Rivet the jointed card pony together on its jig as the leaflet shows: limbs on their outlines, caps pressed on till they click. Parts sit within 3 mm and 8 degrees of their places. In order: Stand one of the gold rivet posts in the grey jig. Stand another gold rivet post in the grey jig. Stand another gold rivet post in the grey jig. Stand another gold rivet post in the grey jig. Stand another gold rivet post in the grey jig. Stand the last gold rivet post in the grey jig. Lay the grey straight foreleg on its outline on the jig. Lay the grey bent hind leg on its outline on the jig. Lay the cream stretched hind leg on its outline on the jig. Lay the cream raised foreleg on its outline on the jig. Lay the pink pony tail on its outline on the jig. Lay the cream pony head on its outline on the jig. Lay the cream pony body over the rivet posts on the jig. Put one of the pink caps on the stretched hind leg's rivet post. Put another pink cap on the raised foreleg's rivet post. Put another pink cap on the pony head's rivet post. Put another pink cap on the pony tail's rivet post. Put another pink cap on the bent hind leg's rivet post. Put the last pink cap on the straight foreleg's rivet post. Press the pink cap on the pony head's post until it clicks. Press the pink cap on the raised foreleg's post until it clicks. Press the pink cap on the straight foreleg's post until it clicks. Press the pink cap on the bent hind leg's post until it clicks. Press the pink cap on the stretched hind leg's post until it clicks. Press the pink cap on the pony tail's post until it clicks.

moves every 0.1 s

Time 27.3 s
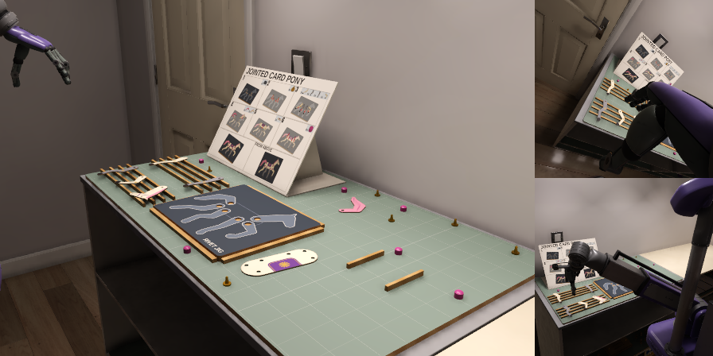C519 R362544562500600500591500541093t515490622i521603619m504605623r487605619l472601598e343506526

R501499499
R501497499
R501492499e499493501
R500484499e499485501
R500475499e500476501
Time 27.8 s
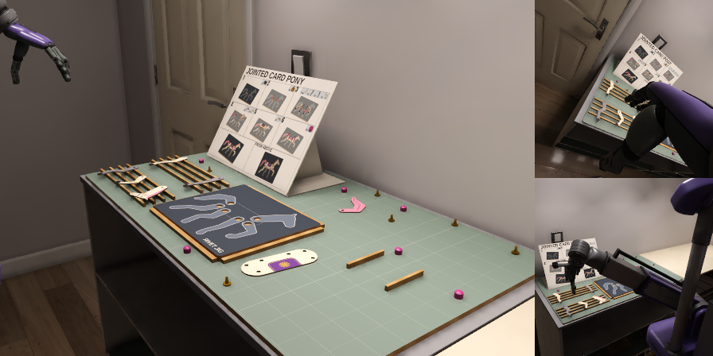C519 R362541562500600500591500541093t515490622i521603619m504605623r487605619l472601598e343503526

R501470499e499472502
R501470499e500471501
R501471499e500473502
R501473499e499474501
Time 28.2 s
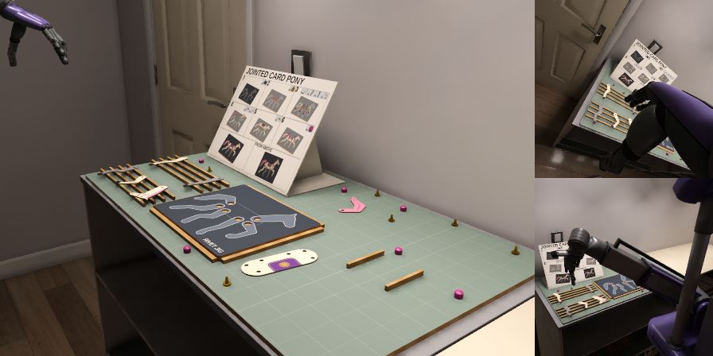C519 R362530562500600500591500541093t515490622i521603619m504605623r487605619l472601598e343492526

R501473499e499474501
R501474499e500475501
R501476499e499477501
R501477499e499478501
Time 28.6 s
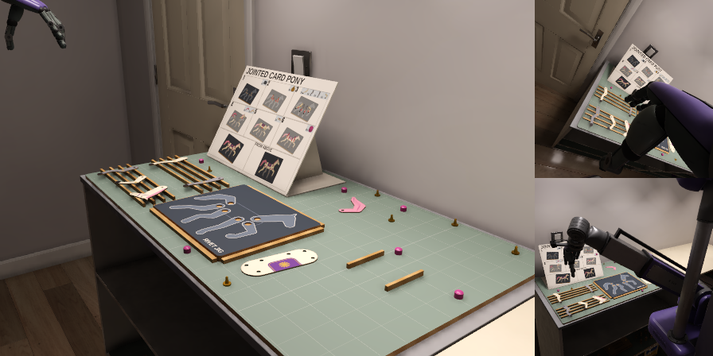C519 R362521563500600500591500541093t515490622i521603619m504605623r487605619l472601598e343483526

R501478499e499479501
R500483499e499483501
R500490499
hold
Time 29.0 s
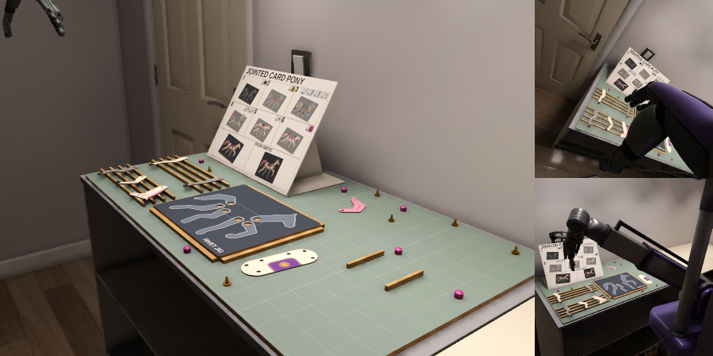C519 R362514563500600500591500541093t515490622i521603619m504605623r487605619l472601598e343476526

hold
hold
hold
hold
Ri499500500m500496501r500499500
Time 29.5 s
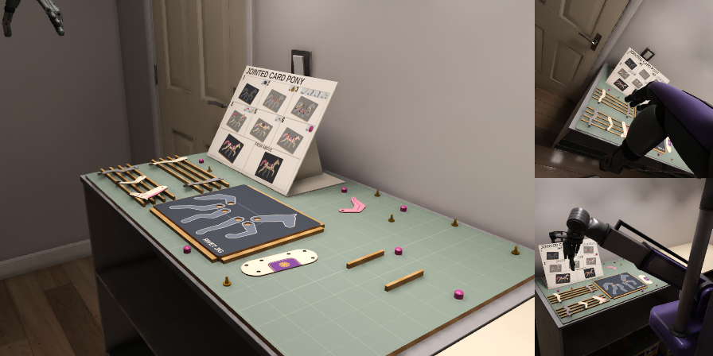C519 R362514563500600500591500541093t515490622i521603619m504605623r487605619l472601598e343476526

Ri497500500m500479500r500485503l500495503
Ri496500500m501450487r500456498l502473507
Ri496500500m502443471r503436474l506447497
Rm502460470r504447459l509443475
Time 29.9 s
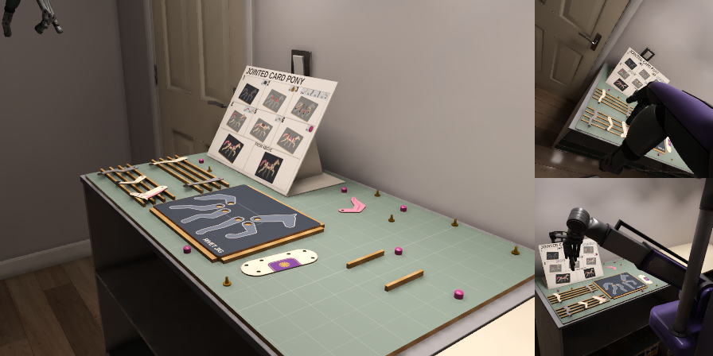C519 R362514563500600500591500541071t515490622i517603619m505548604r489547607l475559603e343476526

Rr503474467l508462467
Ri499500500m501494492r501492481l504486477
Rm500496493r500498494l502496490
R502500498t500501500i500499500r500499495l502498495
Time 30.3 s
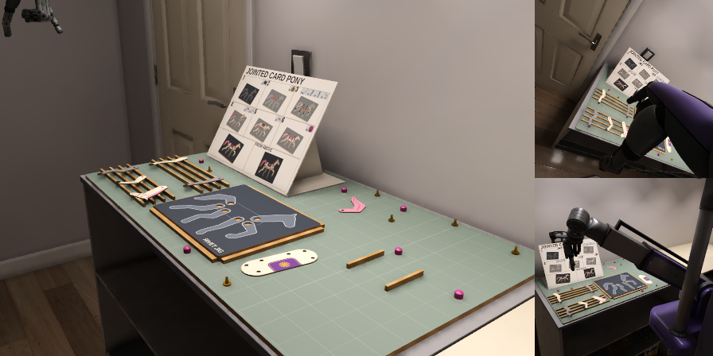C519 R362514563500600500591500541065t515490622i516603619m506537589r491532580l481533573e343476526

R510503496t500505500i500496501
R521508493t500508500i500493502m500500499
R536514488t500510500i500491503
R548519484t500510499i499491502
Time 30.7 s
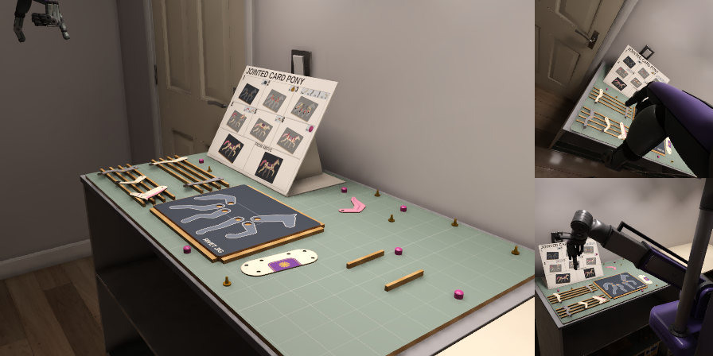C519 R370518560500600500591500541051t515500622i516594621m506536587r491532578l482532570e349479524

R557523481t500510494i499490495
R560524481t500511488i500490489
R562525480t500509487i501490484
R563525480t501509490i502490488
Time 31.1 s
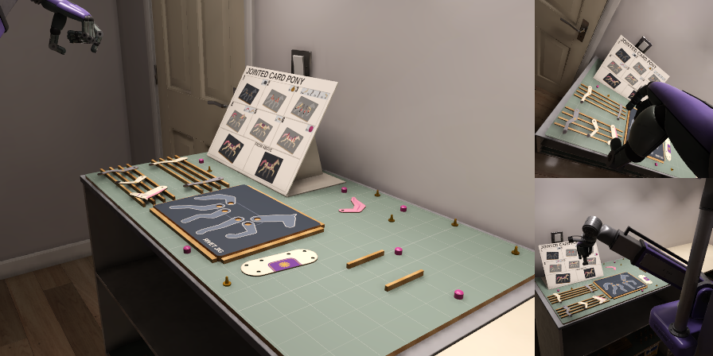C519 R393528553499600500591501541030t516513609i516580608m506536587r491532578l482532570e367487516

R563526479t501509493i501490494
R563526479t501510496i501490499
R563526479t501510498i501490500
R563526480t501509499i501495500
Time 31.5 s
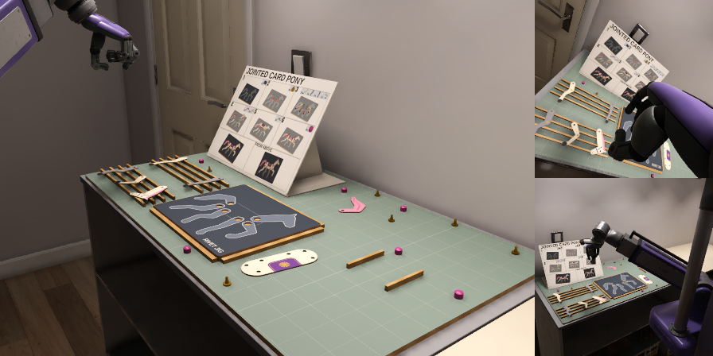C519 R416538546499600500591501541012t517526604i517568606m506536587r491532578l482532570e386496509

R563525480t501502499i501495499
R563526479500501499500
R563526479t500501500
R564526479
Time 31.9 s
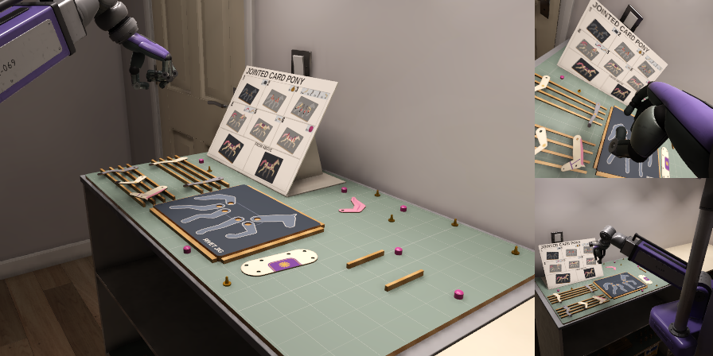C519 R440548539499600500591501541008t518528604i518565605m506536587r491532578l482532570e405505503

R563526479t500501500
R562525480t500502499i500496499m500499499r500499498
R562525480t500501500i499500500m500499500r500500499
R564526480t500501500i500501500m500501500
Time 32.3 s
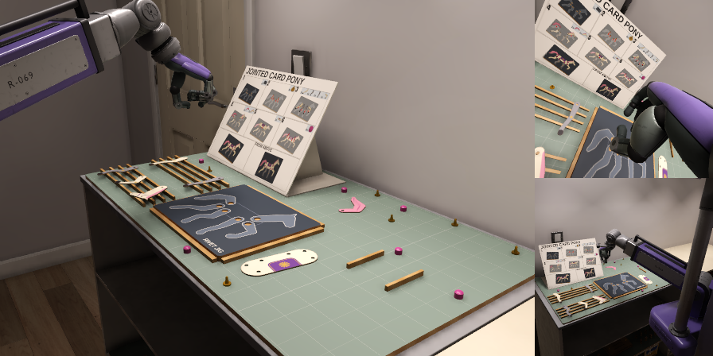C519 R463558532499600500591501541004t518530604i518564605m506536586r491531578l482532570e424513497

R562526480m500501501
R561525480
R562525480
R563526479
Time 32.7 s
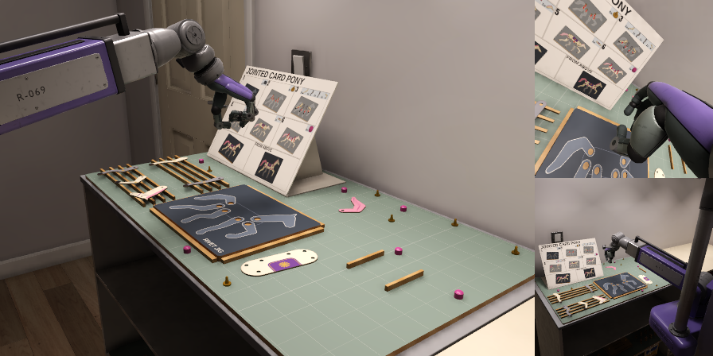C519 R486568525499600500591501541005t518530604i518565605m506537587r491532578l482532570e443521492

R564527479501501499500
R564526479
R563526480
R563526480
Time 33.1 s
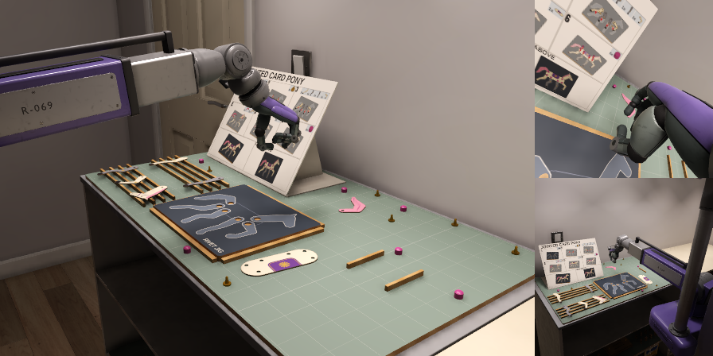C519 R510578517499600500592501540005t518530604i518565605m506537587r491532578l482532570e464529487

R562526480
R563526479
R563526479
R563525480
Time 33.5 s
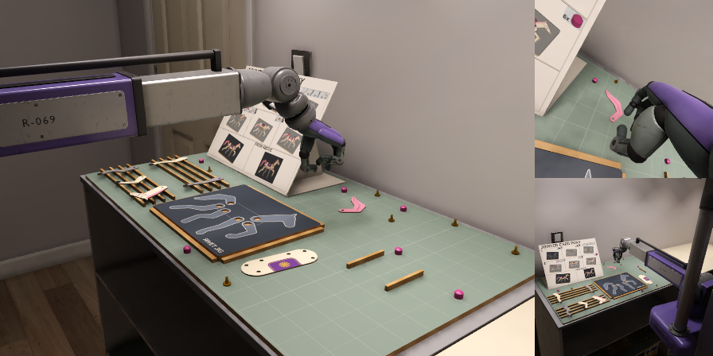C519 R533588510499600500592501540005t518530604i518565605m506537587r491532578l482532570e485537483

R562526480
R562525480
R560525481
R556523483
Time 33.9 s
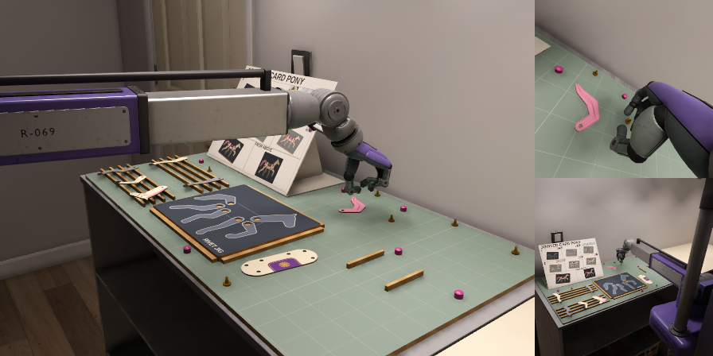C519 R556598503499600501592500540005t518530604i518565605m506537587r491532578l482532570e507546478

R547519485
R536514488
R521507493
hold
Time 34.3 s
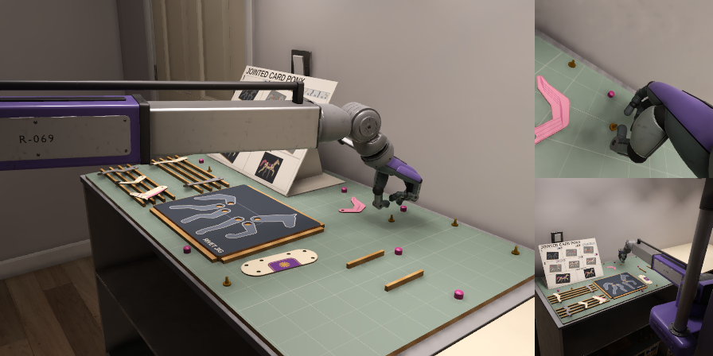C519 R568603499500600501592500540005t518530604i518565605m506537587r491532578l482532570e521551475

hold
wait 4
R499498499
hold
hold
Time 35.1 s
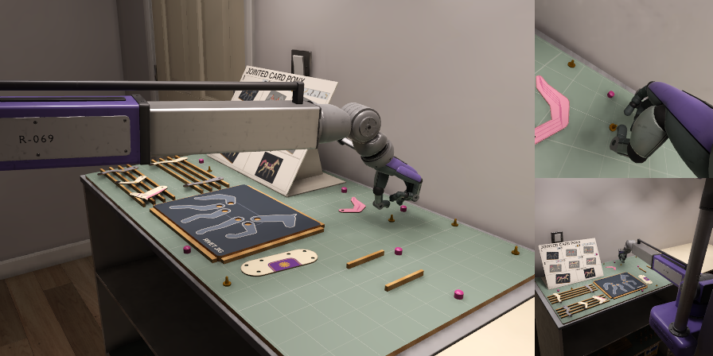C519 R568603499500600500592500540005t518530604i518565605m506537587r491532578l482532570e521551475

hold
R499506498
R499513497500501500500
R499518497
R499516498
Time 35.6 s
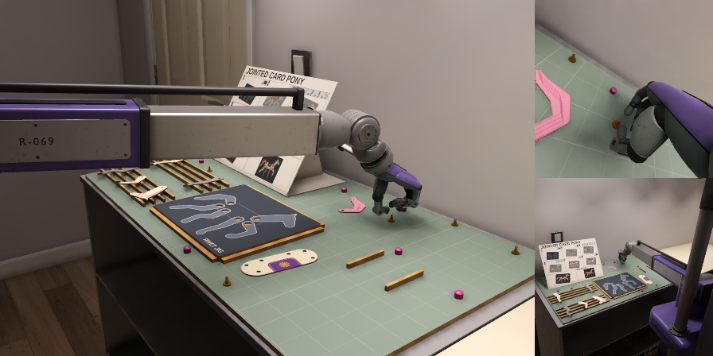C519 R568607499500600500592500539005t518530604i518565605m506537587r491532578l482532570e521555475

R499513499
R499510499
hold
hold
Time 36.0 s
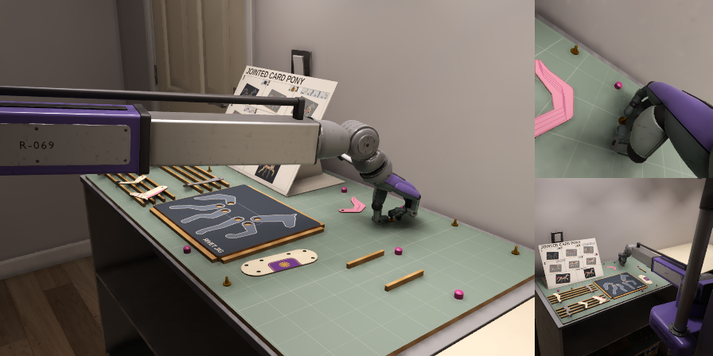C519 R568612499500600500592500539005t518530604i518565604m506537587r491532578l482532570e521559475

hold
Rt500503500i500497500
Rt500505500i500496500
Ri500496500
Ri501496499
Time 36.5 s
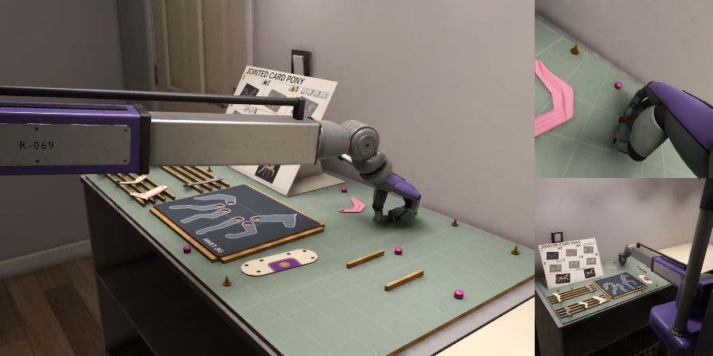C519 R568612499500600500592500539000t518534604i518562604m506537587r491532578l482532570e521559475

Rt500502500i501496499
Rt500502500i501496499
Ri499500500
Rt500500499i500499500m500499499
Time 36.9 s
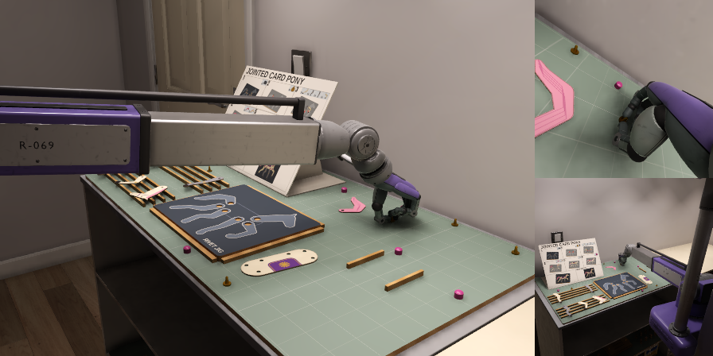C519 R568612499500600500592500539000t517536604i519558603m506537587r491532578l482532570e521559475

Rt500502498i500497499m500498496r500499496l501500497
Rl502499496
Rt501504498i501496498m500498496r500499496
R500497499m500498496r500499496l502500496
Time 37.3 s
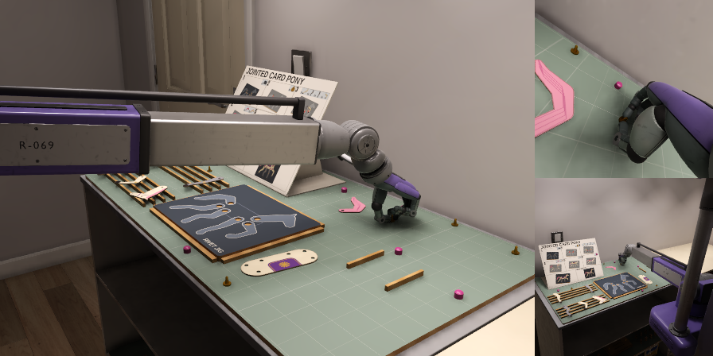C519 R568611499500600500592500539000t518536604i519558604m506535583r491531575l483531566e521558475

Rt500503498m500498496r500499496l501500496
Rm500499496r500499496l501499496
R499498499m500499496r500499496l501500497
Rm500499496r500499496l501500497
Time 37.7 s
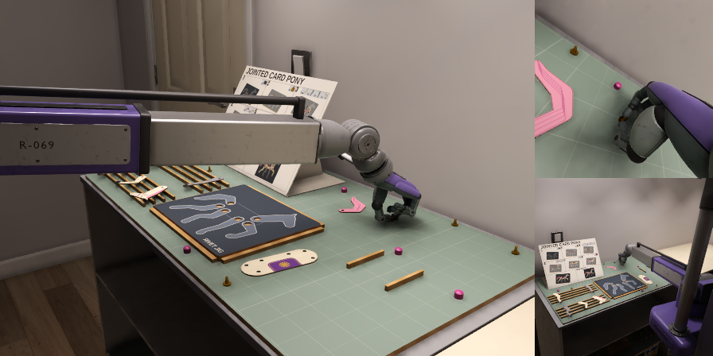C519 R568611499500600500592500539000t518536604i519558604m506533578r491529571l483530561e521558474

Rm500499496r500499496
R499497500
R499489500m500501498r500500497
R496478500
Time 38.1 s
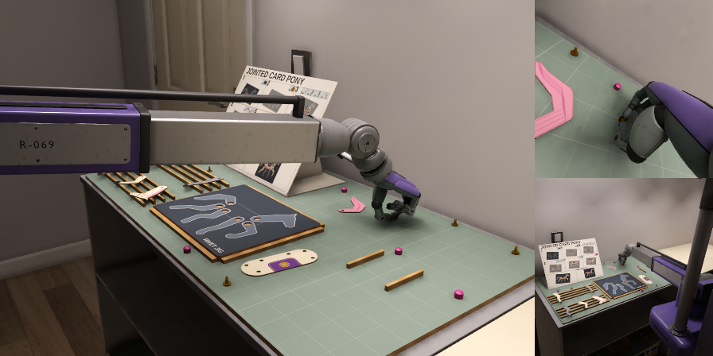C519 R568610499500600500592500539000t518536604i519558604m507532574r492529568l483531559e521557475

R483470501500503500500
R466469504500506500500
R447477508500510500500
R436489509500512500500
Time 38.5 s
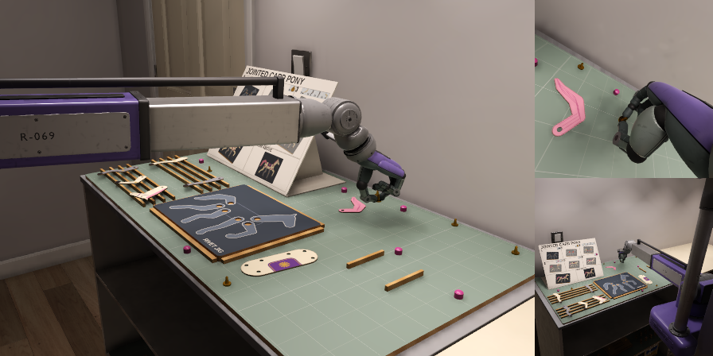C519 R558600500500600500594500533000t518536604i519558604m507533573r492529567l483531558e509548477

R428497511500514501500
R427499511499514501500
R426499511499514501500
R426499511500514500500
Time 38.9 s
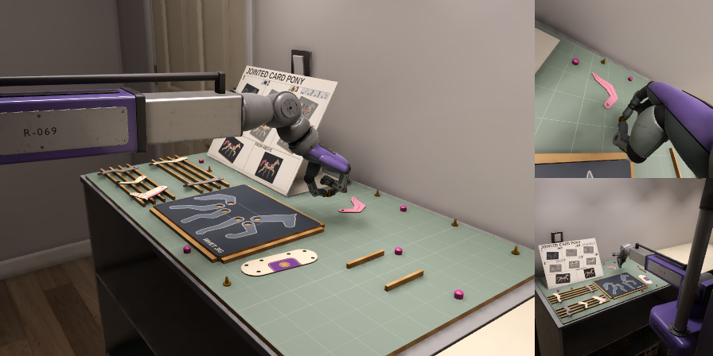C519 R531599504500600500599500515000t518536604i519558604m507533573r492529567l483531558e482548483

R426500511500514500500
R425500511500514501500
R426500510500514501500
R427500510500514501500
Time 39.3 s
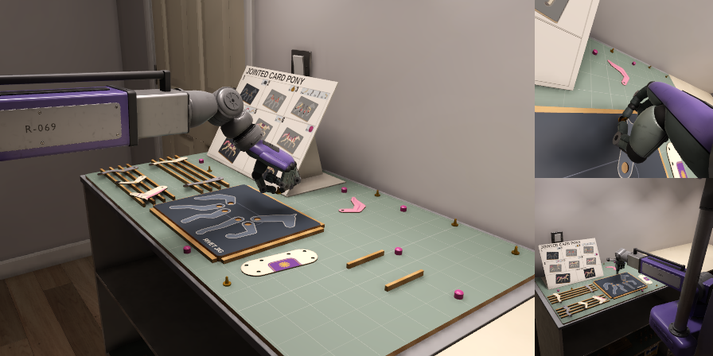C519 R503599509501600501600499497000t518536604i519558604m507533573r492529567l483531558e456548488

R430502510499513501500
R435504510499512501500
R446506508500510501500
R460506505500508501500
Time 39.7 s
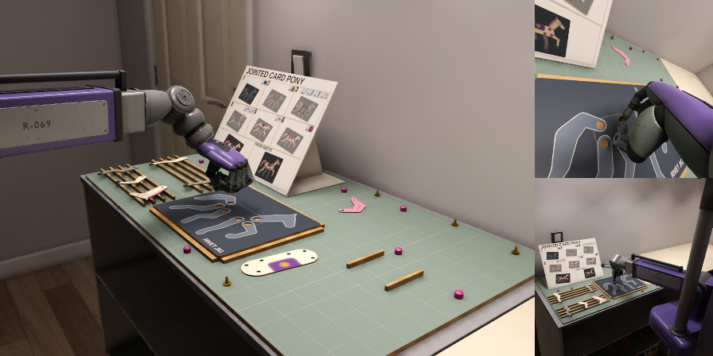C519 R479600512501600500598499482000t518536604i519558604m507533573r492529567l483531558e435549494

R477505503
hold
hold
hold
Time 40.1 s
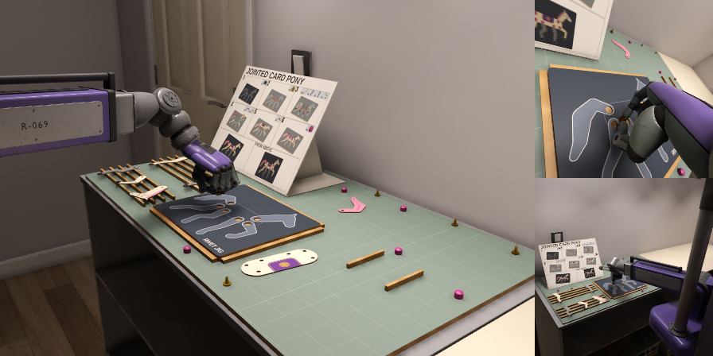C519 R473602513501600500597499478000t518536604i519558604m507533573r492529567l483531558e430549495

R500499499500500501500
hold
hold
R501508498
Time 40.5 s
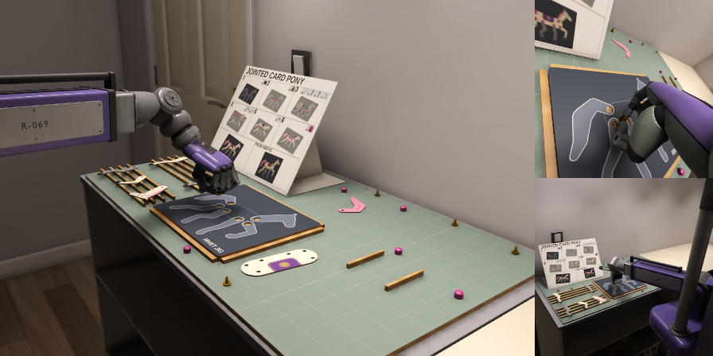C519 R473602513500600500597500478000t518536604i519558604m507533573r492529567l483531558e430549495

R501516497
R501519497
R500515498
R500508499
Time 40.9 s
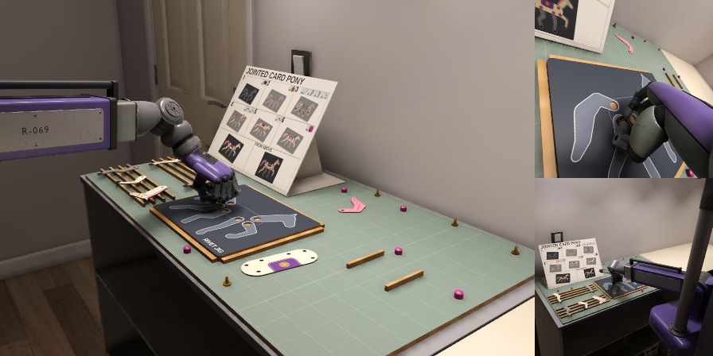C519 R473608513500600500598500478000t518536604i519558604m507533573r492529567l483531558e431554495

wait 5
R500499498
hold
hold
hold
Rt500502499i500498499
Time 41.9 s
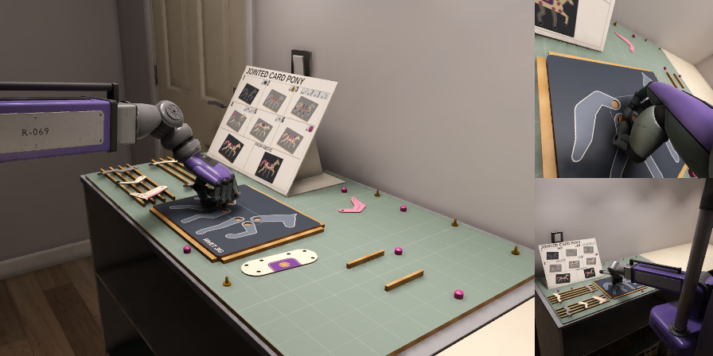C519 R473609512500600500598500478000t518536604i519558604m507533573r492529567l483531558e431555495

Rt501500500i500499500r499500500
Rt500499500i500501500r499500500
Rr501500500
Rt500498500i500502500r501500500
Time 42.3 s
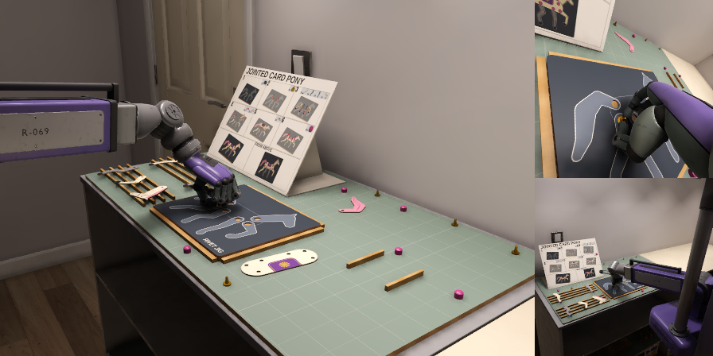C519 R473609512500600500597500478000t518536604i519559604m507533574r492529568l483531559e431555495

Rt500496501i499505501m500501503r500501503l499501504
Rt500495500i499506501r499502505l499500505
Rm500500507r499502505l500499506
Ri499503501m500501507r500502504l500500506
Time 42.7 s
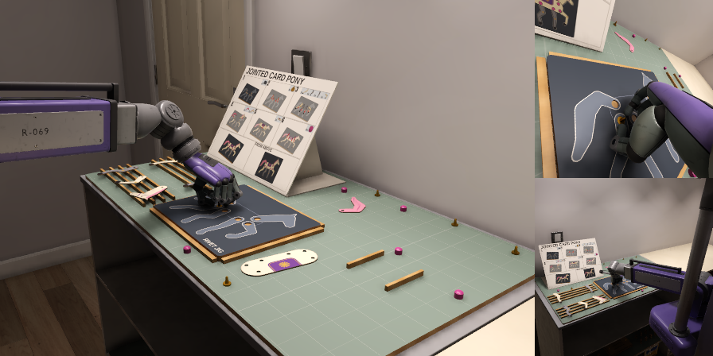C519 R473608512500600500598500478003t518531604i519564604m507534578r491530573l483530564e431555495

Rm500501504r500501503
R501498499m500501503r500500502
R501495499m500501503r500500502l500501502
R500490499l500501502
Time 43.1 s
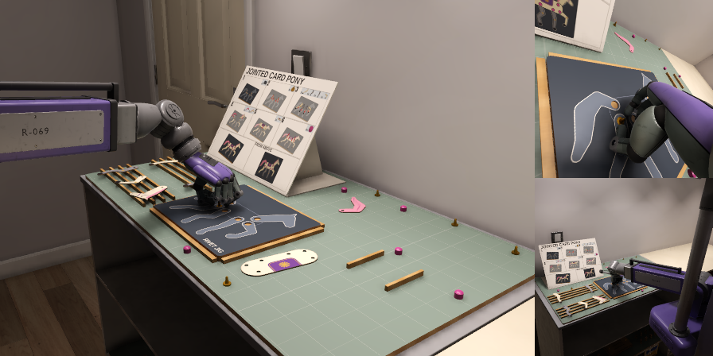C519 R474608512500600500597500478005t518530604i518565605m507534583r491531577l482531568e431554495

R500485499m500501503r500500501l500501502
R506482498501501500500t499502500i500499500m500502503l500501503
R519482495502502499500t500505498i501495498m500501501r500499499l500501501
R535486491503503499500t499501500i500499500m500501501r499500500l500501501
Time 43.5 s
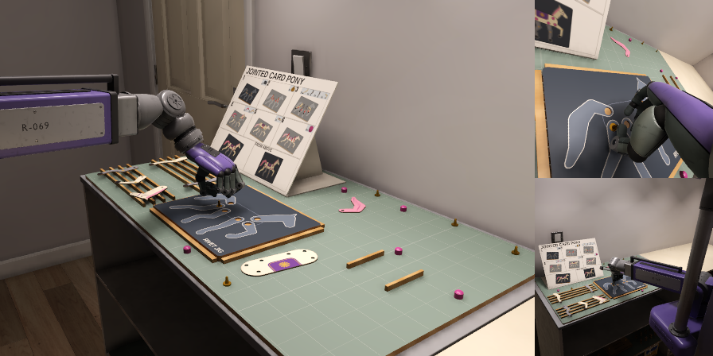C519 R476602512500600501597500477003t518532604i518564605m507536586r491531578l482532570e433550494

R550491488504504499500t500502499i500497499r500500499
R560495487506505498500t501508497i502492496m500499497r500499497l501500498
R565498486506506498500t500499500i500499500m499500500r501500500l501500501
R566499485506507497500t500498501r500500501
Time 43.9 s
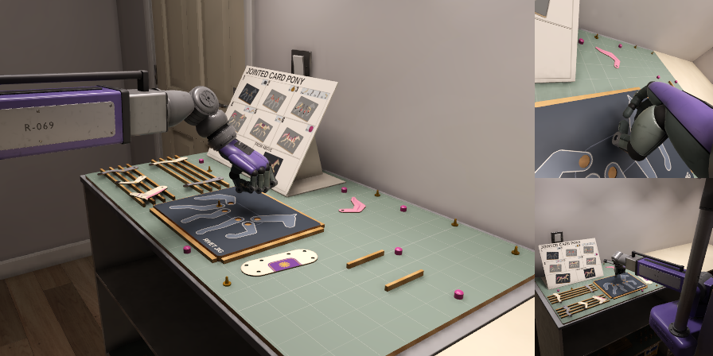C519 R497600508501600507596501471000t518537602i519558602m506536585r492531577l482532569e450548491

R566500485506507497500i499504502
R567500484506507497500m500500501
R566500485506506497500
R566500485506506497500
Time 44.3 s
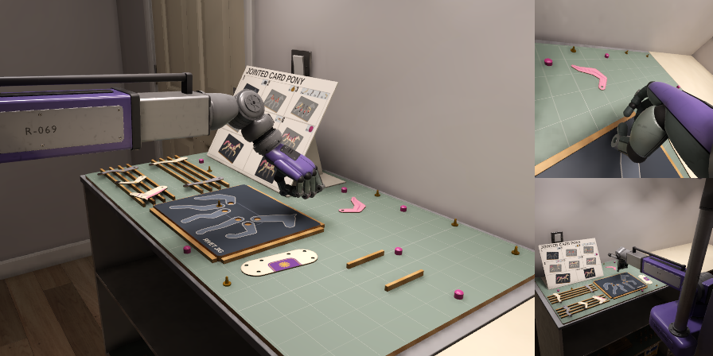C519 R522600503504599514593501463000t518534603i519562604m506536587r491531579l482532570e472549488

R566500485506506496500
R566500485506507496500
R566500485506507496500
R564499485505506496500
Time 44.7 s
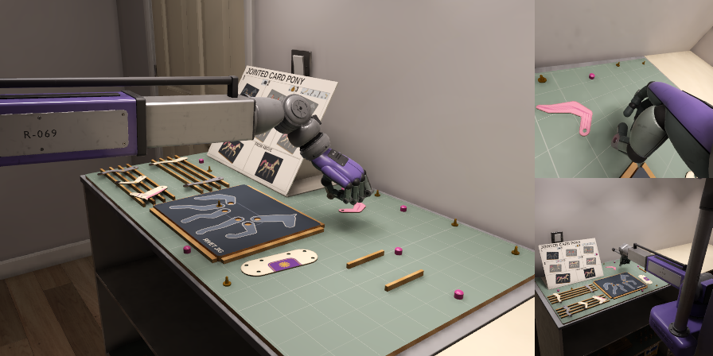C519 R547600499509597521590501455001t518534604i519562604m506536587r491531579l482532570e494550484

R560499486505506496500
R551500488504505497500
R540500491504504497500
R526500493
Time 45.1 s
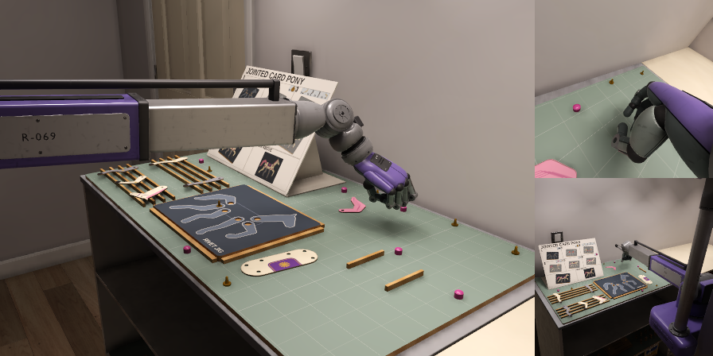C519 R567600495514596526587501450001t518534604i519562604m506536587r491531579l482532570e512551481

R513499497501502498500
hold
hold
R499499499
